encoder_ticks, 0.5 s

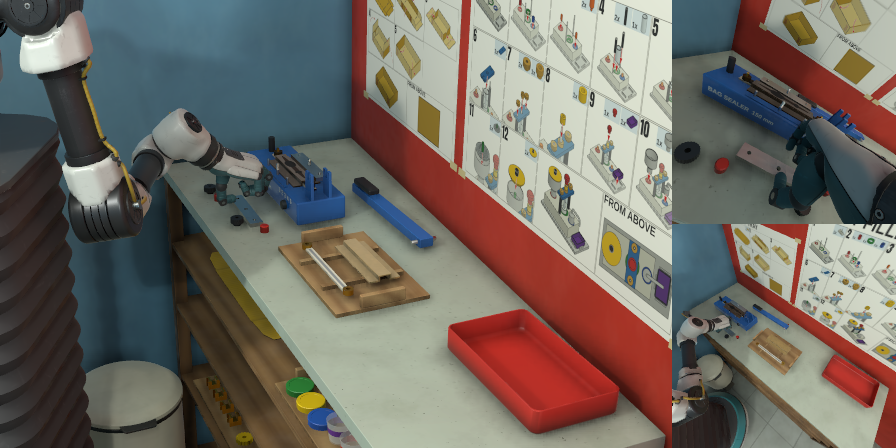R joints -6 12 98 -28 -66 75, 412 -393 25, 21 -6 -98, 45 -88 15, 21, tips 16 22 106, 17 72 107, 6 44 73, -10 40 65, -21 39 59. Torso joints 431. Base. Camera -1475 -768 859, 90 9 -42, 10 -99 0
1983,2183,3160,1724,1295,2902,21,16,22,106,17,72,107,6,44,73,-10,40,65,-21,39,59,431,0,0,2048

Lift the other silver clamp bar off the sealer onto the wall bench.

2029,2244,3231,1839,1178,2839,21,17,21,107,17,72,108,6,44,74,-10,40,66,-22,39,60,431,0,0,2048
